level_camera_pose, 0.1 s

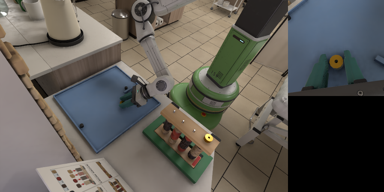R -35 622 466, -77 64 0, 0 0 100, 33. Base. Camera 1366, 8 77 64, 99 -11 0
R491655366423564500500500600033 B500500500

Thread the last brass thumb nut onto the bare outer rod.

R491656366423564500500500600038
